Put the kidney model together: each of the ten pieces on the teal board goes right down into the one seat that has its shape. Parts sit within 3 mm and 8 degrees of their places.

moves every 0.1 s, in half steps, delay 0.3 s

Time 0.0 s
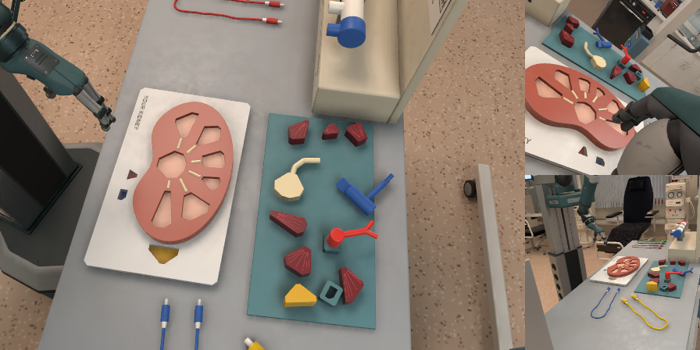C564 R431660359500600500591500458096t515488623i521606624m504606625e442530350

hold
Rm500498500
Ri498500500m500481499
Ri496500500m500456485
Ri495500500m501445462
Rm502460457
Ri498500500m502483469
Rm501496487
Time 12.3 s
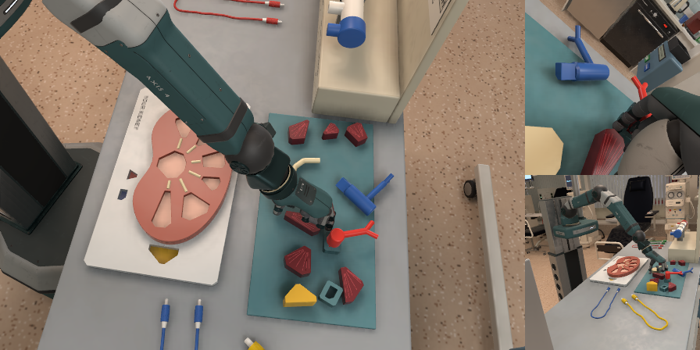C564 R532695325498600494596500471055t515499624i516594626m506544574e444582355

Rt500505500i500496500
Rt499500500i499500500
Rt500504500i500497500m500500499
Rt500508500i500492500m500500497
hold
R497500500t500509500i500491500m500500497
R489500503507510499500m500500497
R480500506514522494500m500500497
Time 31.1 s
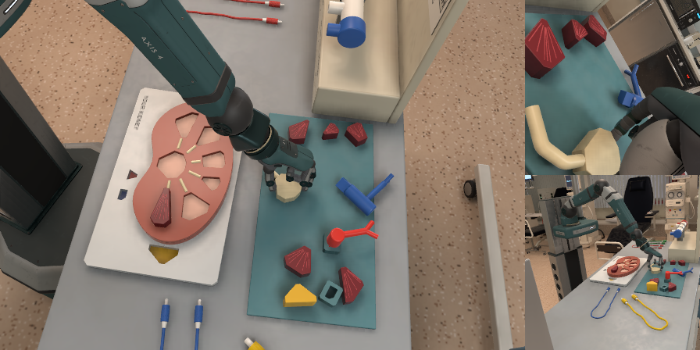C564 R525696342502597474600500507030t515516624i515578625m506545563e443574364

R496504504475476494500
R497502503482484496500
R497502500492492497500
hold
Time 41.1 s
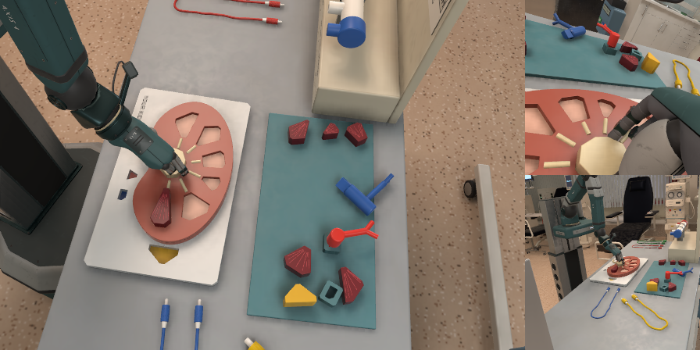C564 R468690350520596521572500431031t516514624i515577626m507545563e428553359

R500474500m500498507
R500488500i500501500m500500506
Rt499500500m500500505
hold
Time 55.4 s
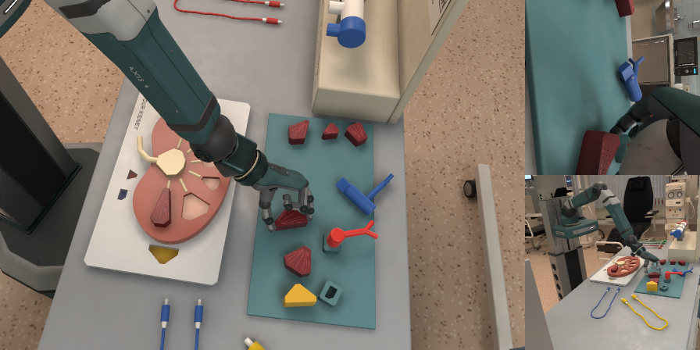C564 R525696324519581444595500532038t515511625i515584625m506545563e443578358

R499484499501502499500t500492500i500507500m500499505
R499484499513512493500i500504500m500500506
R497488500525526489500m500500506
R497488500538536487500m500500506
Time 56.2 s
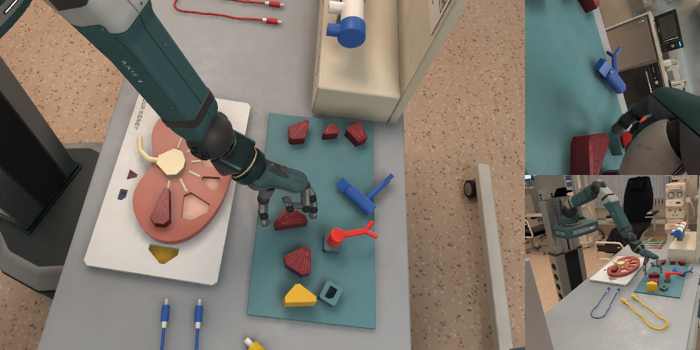C564 R525692325515589458599488512050t515502625i515591625m506544572e441574357

R492488500551548480500
R492486500549548479500
R489490500549548479500
R489490500549548479500
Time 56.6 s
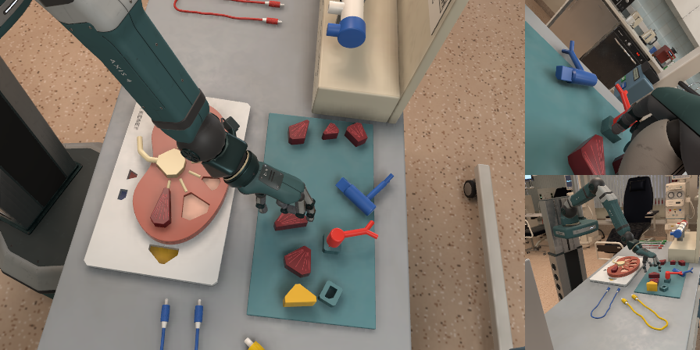C564 R523690326519597486593477471050t515502625i515591625m506544574e440572356

R489490500549546479500
R490490501547546479500
R489494503545542480500
R490496501538536484500
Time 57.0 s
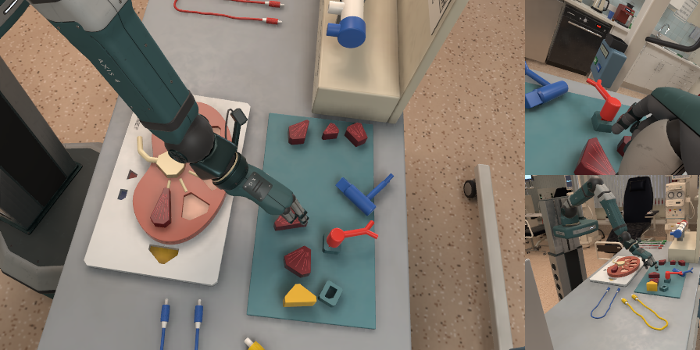C564 R522687327534593512573482435050t515502625i515591625m506544574e438570355

R493496501530526487500
R496496501517516491500
hold
R500500500500500500500
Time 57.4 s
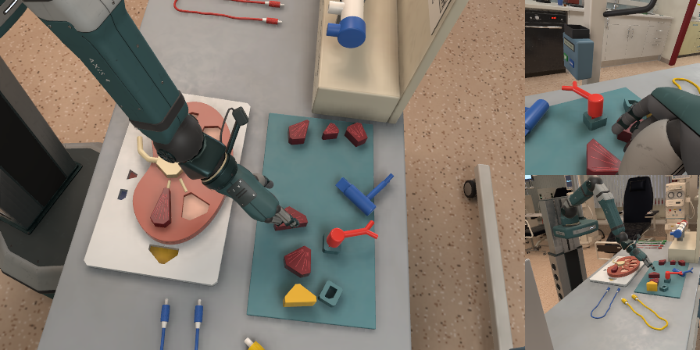C564 R520685328551582527550497414050t515502625i515591625m506544574e437568354

hold
R501504499
R516514493
R527528487499498501500
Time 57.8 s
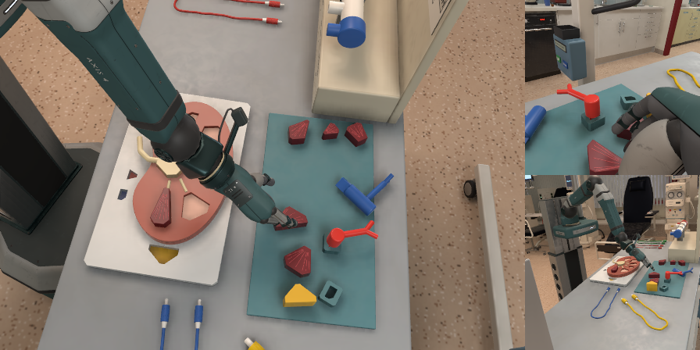C564 R520685328554579528547500412050t515502625i515591625m506544574e437568354

R531534486499498504500
R523536489
R513532493
R504526496
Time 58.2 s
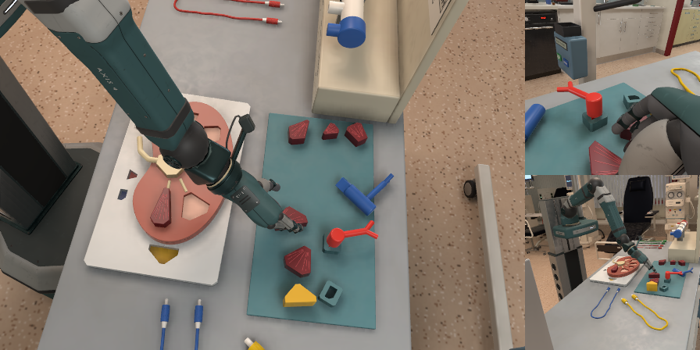C564 R524689327553580528547500412050t515502625i515591625m506544574e439572354

R500514497
R499506499
hold
hold
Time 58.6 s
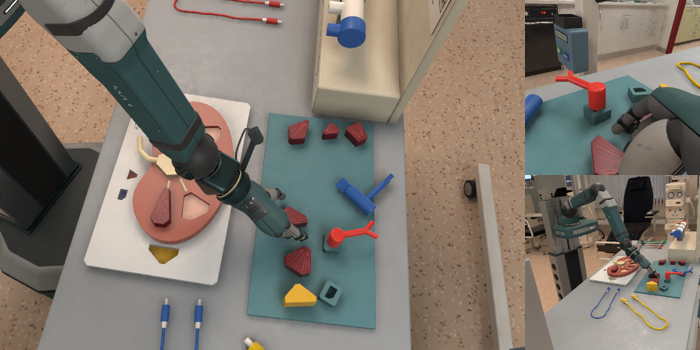C564 R526695326552581528548500412050t515502625i515591625m506544574e441578353

Rt500503500i500496500
hold
Rt500503500i500496500
Rt500503500i500495500
Rt500503500
Rt500503500i500495500
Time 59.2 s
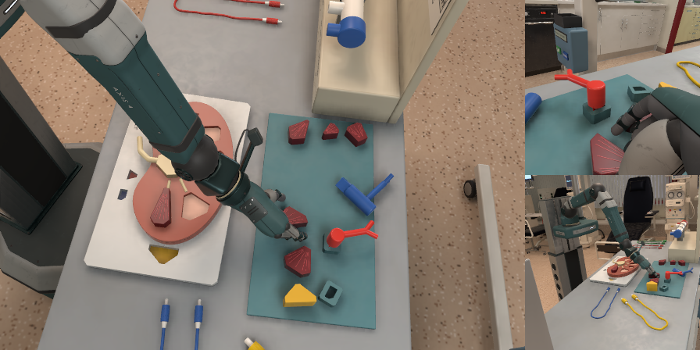C564 R526695325552581528548500412046t515504625i515588625m506544574e441579352

Rt500503500i500495500
Rt500503500i500495500
Rt500503500i500495500
Rt500503500i500495500
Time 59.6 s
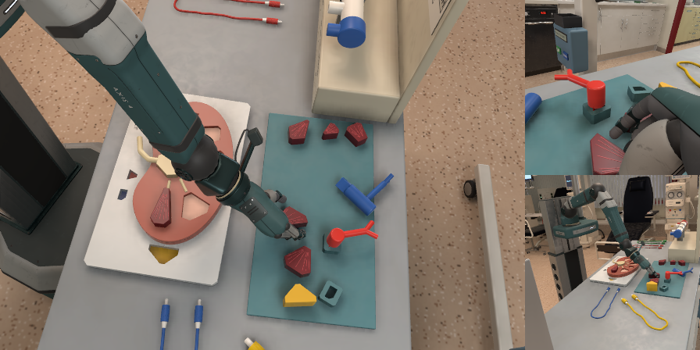C564 R526695325552581528548500412040t515507625i515582625m506544574e441579352

Rt500503500i500495500
Rt500503500i500495500
Rt500504500i500495500
Rt500504500i500494500
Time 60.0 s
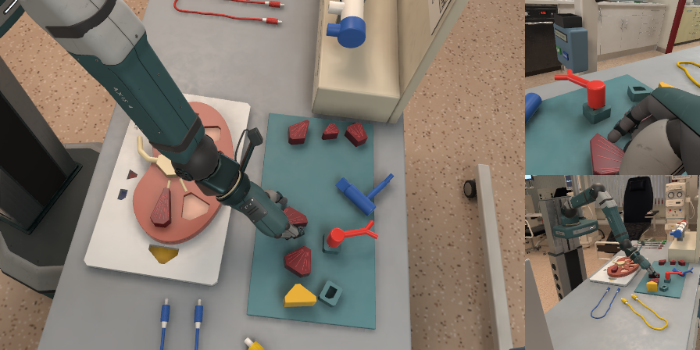C564 R526695325552581528548500412033t515511625i515575626m506544574e441579352

Rt500505500i500494500
Rt500505500i500494500
Rt500505500i500494500
Rt500503499i500496499
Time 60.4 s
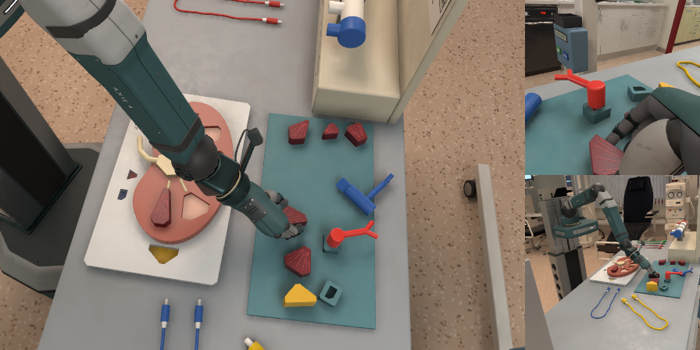C564 R526695325552581528548500412026t515515625i515570626m506544574e441579352

Rt500507499i501493498m500500498
Rt500509498i501492497m500500497
R500500500499498501500t501510499i501491498m500500497
R501498501493492510500m500500497
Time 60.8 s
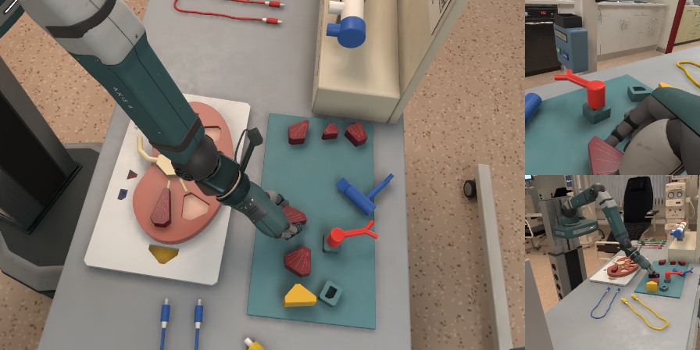C564 R526695325552581528548500412023t515517625i515567626m506544574e441579352

R504498501487482518500m500500497
R506498500483476526500m500500497
R506498500482472527500
R506498503480468526500m500500497
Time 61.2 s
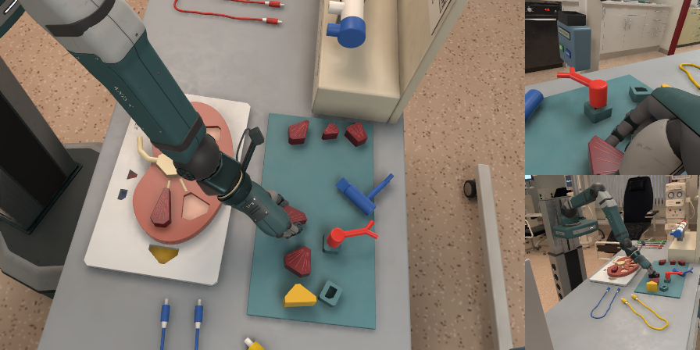C564 R526695326547584528551500414022t515518624i515567626m506544570e441579352

R506500503479466524500
R506500503477464523500m500500497
R504500501479464521500
R503500503479464518500t499509499m500500497
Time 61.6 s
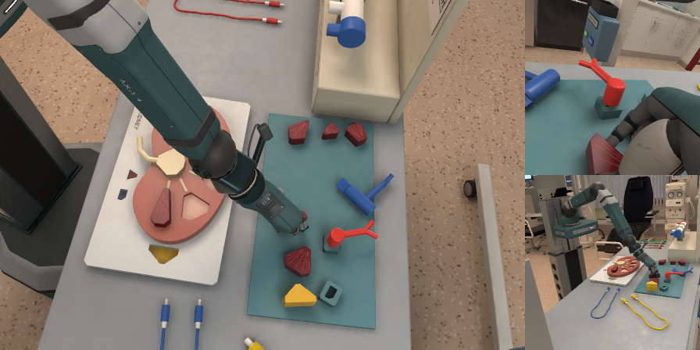C564 R527695326526594523568499427022t516518625i515567626m506544567e441578353

R504500504476464516500
R503502506476462513500
R503502506476462513500
R503502506476462510500
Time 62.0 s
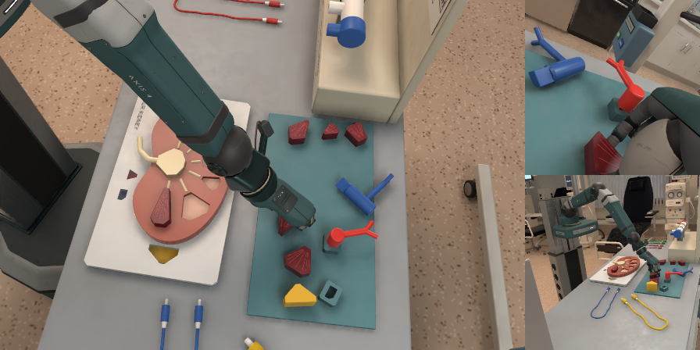C564 R527695326506599510586500449022t515518625i515567626m506544563e442578354

R501502504476464507500
R501502504477470506500
R500502503483476506500
R500502503492486503500
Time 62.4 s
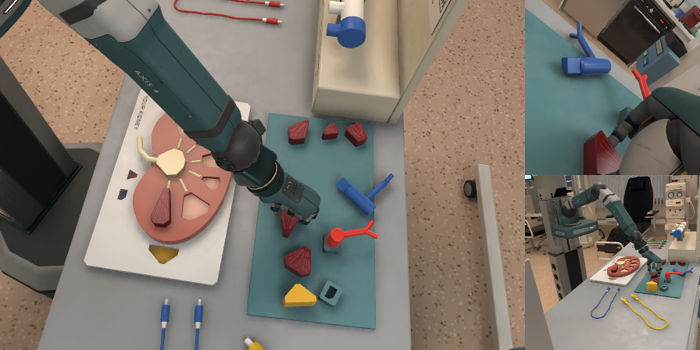C564 R527695326499600494596500471022t515518625i515567626m506544563e442579355

R499496501
R494470506
R486444511
R463438531501500499500
